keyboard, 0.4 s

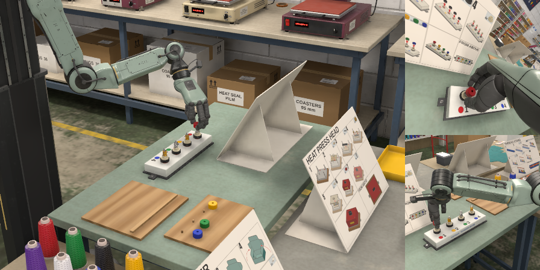R -37 891 1952, -1 100 0, 50 1 -86, 32, tips 19 31 149, 31 82 150, 8 83 150, -13 50 75. Base. Camera 988, -1 43 90, 100 2 0

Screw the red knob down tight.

> a1 r1 s1 q31 x1 ring 0 -1 2
